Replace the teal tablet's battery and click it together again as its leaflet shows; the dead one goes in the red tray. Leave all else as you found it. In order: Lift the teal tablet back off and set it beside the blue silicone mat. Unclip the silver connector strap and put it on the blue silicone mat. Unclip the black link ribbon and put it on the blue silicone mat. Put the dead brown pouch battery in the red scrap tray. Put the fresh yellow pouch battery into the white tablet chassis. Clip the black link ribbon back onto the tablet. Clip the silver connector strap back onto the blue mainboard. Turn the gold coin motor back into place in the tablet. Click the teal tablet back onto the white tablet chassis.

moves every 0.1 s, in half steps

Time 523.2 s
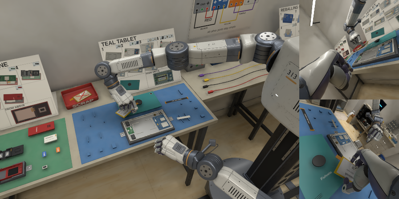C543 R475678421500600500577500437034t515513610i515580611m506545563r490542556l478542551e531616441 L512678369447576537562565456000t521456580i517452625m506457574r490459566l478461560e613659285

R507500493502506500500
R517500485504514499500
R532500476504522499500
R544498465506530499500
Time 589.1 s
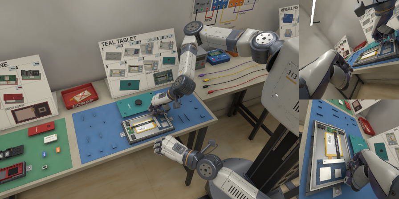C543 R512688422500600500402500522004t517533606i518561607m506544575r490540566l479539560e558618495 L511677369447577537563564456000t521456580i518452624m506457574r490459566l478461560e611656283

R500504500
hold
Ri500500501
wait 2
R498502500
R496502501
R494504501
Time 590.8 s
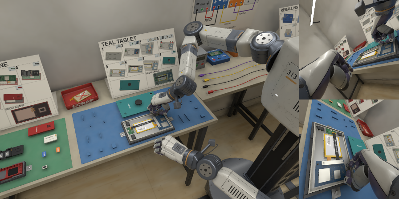C543 R512687422496600501403496522004t517533606i518562609m506544575r490540566l479539560e558618495 L511677369447577537563564456000t521456580i518452624m506457574r490459566l478461560e611656283

R508502499i500499499
R502506500
R500506500
R500506500
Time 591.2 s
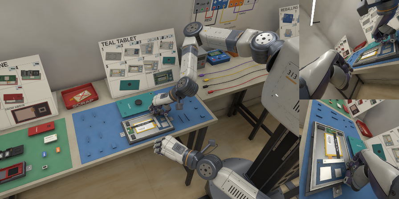C543 R512688422494600502403494522004t517533606i518561608m506544575r490540566l479539560e558619495 L511677369447577537563564456000t521456580i518452624m506457574r490459566l478461560e611656283

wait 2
R500504500
hold
Rt500499501
hold
Rt500504501i500495500
hold
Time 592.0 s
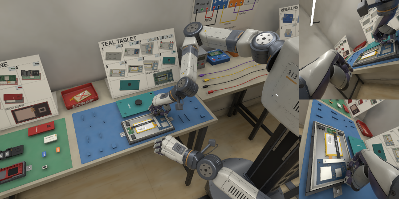C543 R513688422494600502403494522002t517535606i518559608m506544575r490540566l479539560e558619494 L511677368447577537563564456000t521456580i518452624m506457574r490459566l478461560e611656283

hold
Ri500495500
Rt500502500i500495500
Rt500498499i500499499
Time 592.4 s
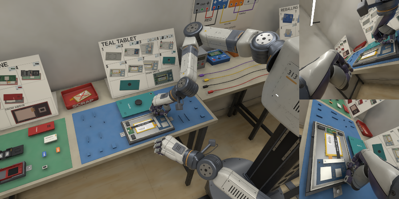C543 R512688422494600502403494522000t517536608i519555608m506543575r490540566l479539560e558619494 L511677369447577537563564456000t521456580i518452624m506457574r490459566l478461560e611656283

Rt501501497i501498498m500500498r500500498l500501499
Rt501503497i501498498m500500497r500500497l500500497
Ri501497499
Rm500500497r500500497l500500497
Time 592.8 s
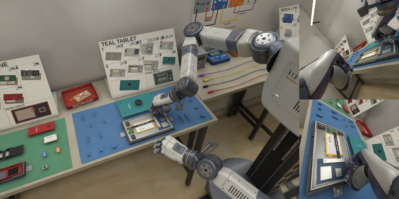C543 R513688422494600502403494522000t518538605i520553606m506544572r490540564l479539557e558619494 L511677369447577537563564456000t521456580i518452624m506457574r490459566l478461560e611656283

Rt500502500i500498500m500500497r500500497l501500497
Rt500502500i500498500m500500497r500500497
Rm500500497r500500497l500501498
Rt500503500i500498500m500500497l500501498
Ri500498499m500500497r500501498
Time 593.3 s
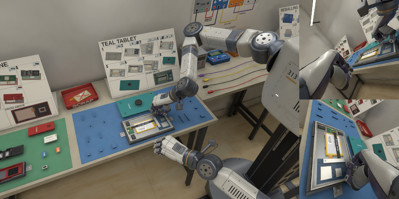C543 R513688422494600502403494522000t517539605i520551607m506544568r491540560l479540554e558619494 L511677368447577537563564456000t521456580i518452624m506457574r490459566l478461560e611656283

Ri500499500m500500497l500501499
Rt500501500m500501499
R498500500i500501500m500500501r499501501l500500501
R498498502t500498501i499504501m500500505r499500502l500500503
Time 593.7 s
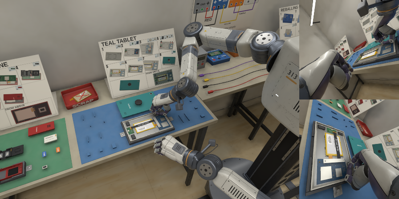C543 R513688422494600502403494522000t517539606i519551607m507544566r490541559l479541553e558619494 L511677368447577537563564456000t521456580i518452624m506457574r490459566l478461560e611656283

R500496500498500498500t500496501i499507501m500500504r500499506l500499503
R504494499497500492500i499507501r500499505
Rm500500502r500500504l501498503
R500498500m500500502r500500502l501499503
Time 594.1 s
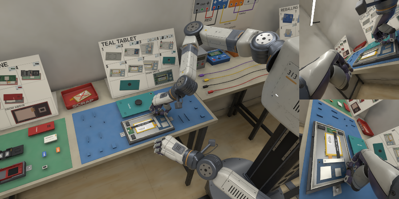C543 R513687422497600500403497522001t517535606i518559608m507544570r490540564l479539556e558618495 L511677369447577537563564456000t521456580i518452624m506457574r490459566l478461560e611656283

Rr500500502
Rm500500502r500500501
Rm500500502l500500501
hold
Rm500500502
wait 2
R500502500
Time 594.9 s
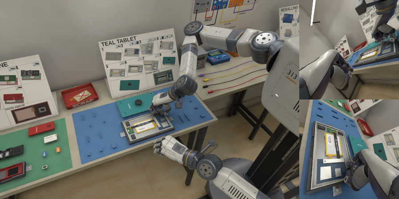C543 R513687422497600500403497522002t517535607i518559608m507544574r490540566l479539559e558618495 L511677369447577537563564456000t521456580i518452624m506457574r490459566l478461560e611656283

R500506500
R500508500
R500506500
R500504500
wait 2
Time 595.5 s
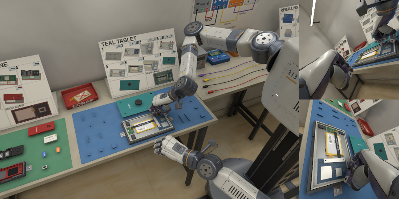C543 R513688422497600500402497522001t517535606i518559608m507544574r490540566l479539559e558619495 L511677369447576537563564456000t521456580i518452624m506457574r490459566l478461560e611656283

R498504500t500504500i500495500
R496504501
R496504503i501495500
R496504503t501499499i500499499
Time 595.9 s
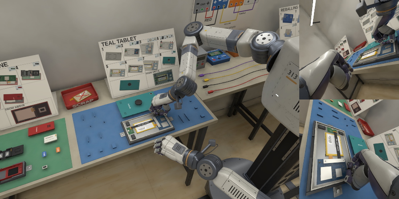C543 R513688422497600500402497522000t517537607i518556609m507544574r490540566l479539559e558619495 L511677368447576537563564456000t521456580i518452624m506457574r490459566l478461560e611656283

Rt501502498i501497498m500500499r500500498l500501499
Rt501503497i501497497m500500497r500500497l501500497
Rt501504498i501497498
Rm500500497r500500497l501500497
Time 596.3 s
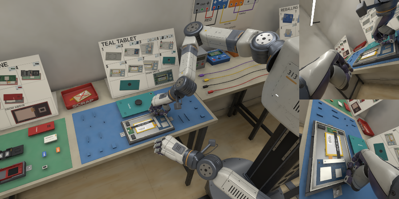C543 R512688422497600500402497522000t517536606i519556607m507544571r490540563l479539557e558619495 L511677369447577537563564456000t521456580i518452624m506457574r490459566l478461560e611656283

Ri500497499m500500497r500500497
hold
Rm500500497r500500497l500500498
hold
R498504502500502498500m500500497l500501498
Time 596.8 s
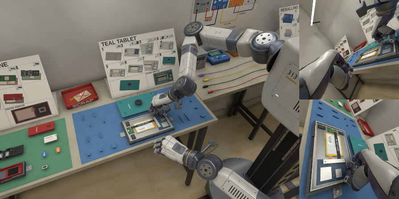C543 R512688422497600500402497522000t517536606i519556608m507544568r490540560l479539554e558619495 L511677368447576537563564456000t521456580i518452624m506457574r490459566l478461560e611656283

Rm500500497r500501498
hold
R500504502
R500502502m500501499r499501499l500501499
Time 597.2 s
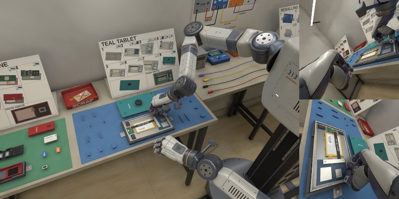C543 R512688422497600500403497522000t517536606i519556608m507544565r490541558l479540553e558619495 L511677368447576537563564456000t521456580i518452624m506457574r490459566l478461560e611656283

R500500502
R500498500
R500494500
R500492500
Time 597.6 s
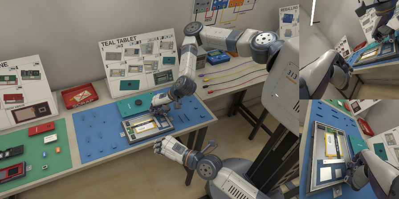C543 R512688422498600500403498523000t517536606i519556608m507545564r490541558l478541552e558619495 L511677369447577537563564456000t521456580i518452624m506457574r490459566l478461560e611656283

R500492500
R500494500t501503499i501498499m500500501r500501500l500500501
Ri500498499m500499502r500500501
Rm500499503r500500502l500499502
